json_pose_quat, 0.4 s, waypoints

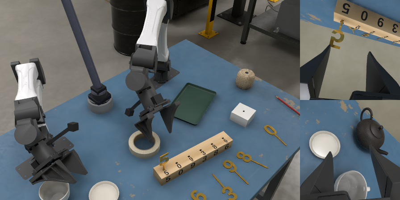R 283 -301 118, 85 1 -53, 39 -68 62, 75. L 354 -33 127, 78 -16 -60, 14 99 -9, 75. Camera 776 -521 867, -51 53 -68, 72 69 0
{"right": {"position": [0.283, -0.301, 0.118], "rotation": [0.189, 0.800, 0.352, 0.448], "gripper": 0.075}, "left": {"position": [0.354, -0.033, 0.127], "rotation": [0.442, 0.042, 0.893, -0.071], "gripper": 0.075}}

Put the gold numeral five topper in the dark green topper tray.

{"left": {"position": [0.359, -0.056, 0.125], "rotation": [0.459, 0.131, 0.878, -0.039]}}
